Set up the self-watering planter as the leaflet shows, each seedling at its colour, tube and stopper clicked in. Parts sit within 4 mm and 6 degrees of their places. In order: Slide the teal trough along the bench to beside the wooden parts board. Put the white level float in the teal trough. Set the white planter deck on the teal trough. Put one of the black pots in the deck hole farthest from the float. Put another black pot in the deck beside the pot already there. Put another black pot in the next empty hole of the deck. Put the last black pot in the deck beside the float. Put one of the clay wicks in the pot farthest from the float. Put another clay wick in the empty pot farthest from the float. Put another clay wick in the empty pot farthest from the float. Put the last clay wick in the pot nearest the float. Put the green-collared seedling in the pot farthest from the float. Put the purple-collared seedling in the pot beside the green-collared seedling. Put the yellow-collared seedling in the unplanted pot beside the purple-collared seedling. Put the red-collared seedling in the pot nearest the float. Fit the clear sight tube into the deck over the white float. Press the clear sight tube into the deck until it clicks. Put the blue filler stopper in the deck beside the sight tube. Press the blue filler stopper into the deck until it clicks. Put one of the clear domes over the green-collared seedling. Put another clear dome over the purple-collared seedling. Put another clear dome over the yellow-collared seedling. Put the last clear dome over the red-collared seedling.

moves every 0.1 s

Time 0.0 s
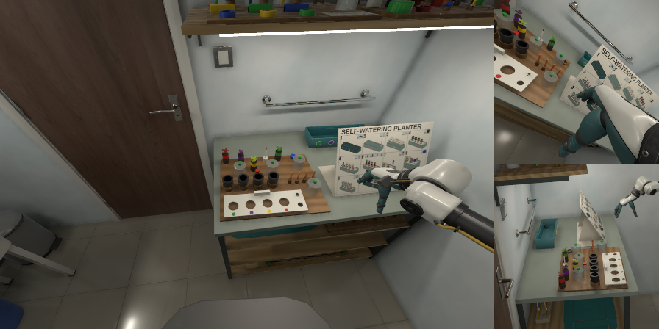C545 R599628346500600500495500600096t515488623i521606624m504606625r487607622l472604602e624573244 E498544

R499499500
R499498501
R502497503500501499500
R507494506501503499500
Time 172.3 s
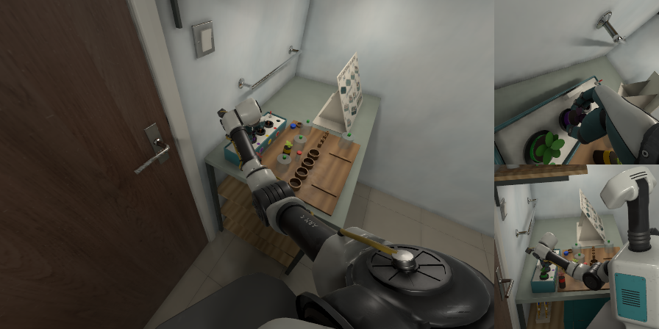C548 R506633416508600503516495599026t515524624i524566625m506565625r490543556l478542551e518606314 E472545

hold
Rt499510498i500496499m500495498
R500499498t500503500i500499500m500498500
Rt500499500i500501500m500501500
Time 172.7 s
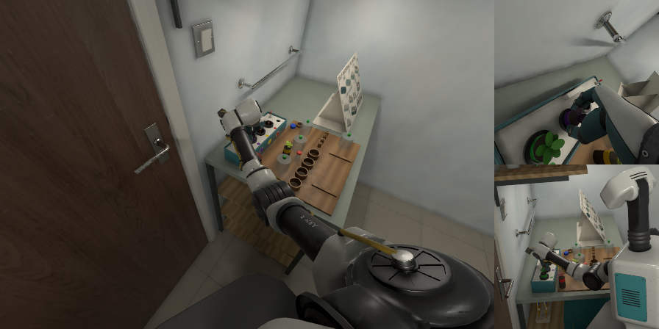C548 R506634415508600503516495599028t515523625i524566625m506565626r490543556l478542551e518606314 E472545

R500497499t500497500i500503500m500503500
R499489499t500495500i500505500m500505500
R500478499500500501500t500490499i500511500m500513499r500498504l501498503
R501464498t500494500m500510500r500499503l500499503
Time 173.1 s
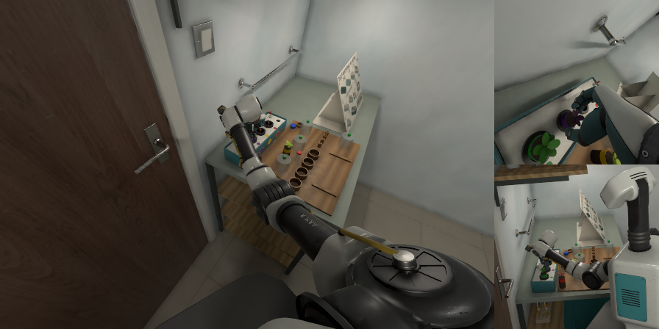C548 R507629415507600503516496599044t515516624i524574625m506575625r490542558l478541553e518605315 E472545

R504455497500498501500t500498500i500506500r500498507l500499504
R513457494500495501500r500499504l500499502
R524465491500491502500r500500504l501498504
R537479487500487502500r500500502l501499504
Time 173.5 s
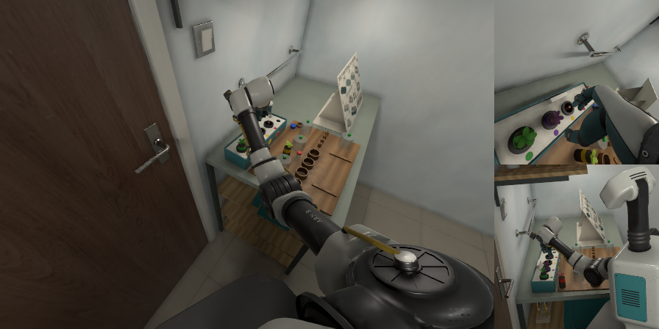C548 R513614414505600504508496600047t515516625i524578625m506578626r490541563l478539557e523603318 E472545

R544489485500483502500r500500502
R548496483499482501500r500500502
R548497483499481501500r500500502l500500501
R546499483499482501500r500499501
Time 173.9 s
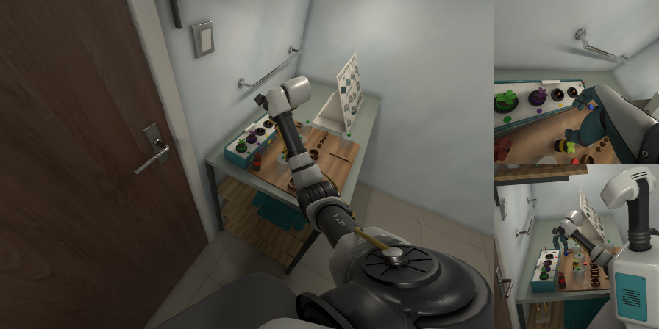C548 R531613408503600504484496599047t515516625i524578625m506578626r490541566l478539559e547607316 E472545

R544502484500483502500r500499501
R536510486499486502500
R526518490499489502500
R514522494499494502500
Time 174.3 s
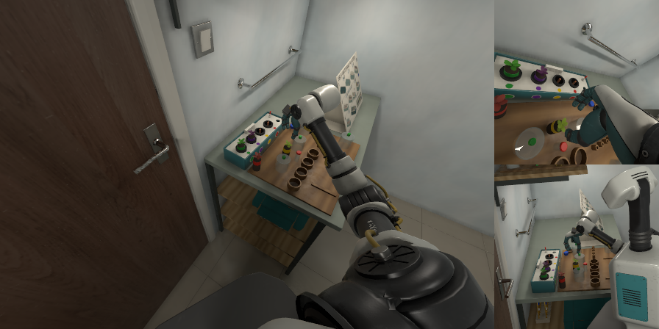C548 R544618403500600504466497594047t515516625i524578625m506578626r490540566l478539560e573603310 E472545

R506520497
R501512498
R500504499500500500500
hold
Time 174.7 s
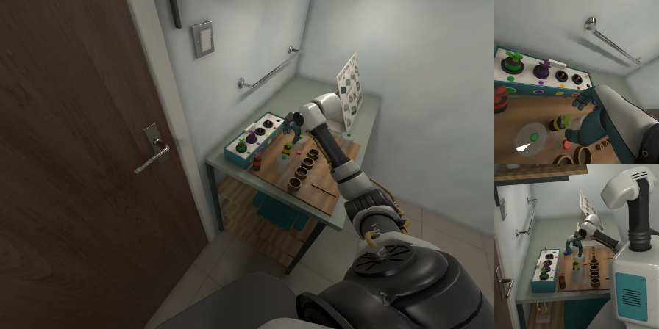C548 R545623403499600503466497594047t515516625i524578625m506578626r490540566l478539560e576603307 E472545

hold
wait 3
R498507499
R498517500500500501500
R499525499
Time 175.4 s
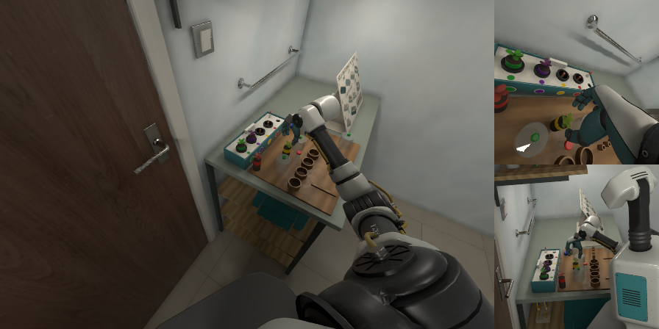C548 R545626403499600503466497594047t515516625i524578625m506578626r490540566l478539560e575604306 E472545

R500527499
R500525498
R499521499
R499512499
